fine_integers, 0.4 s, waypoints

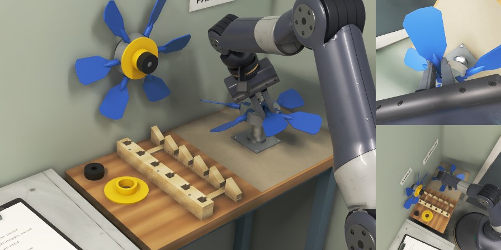R 482 -291 116, -32 -37 -87, 56 67 -49, 13. Base. Camera -160 814 831, 53 -67 -52, -76 -64 5
48163,-29139,11623,-9924,-26992,6996,1293,0,0,0

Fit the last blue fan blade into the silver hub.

48263,-29251,11586,-9825,-27066,7056,0,-3,1,-1
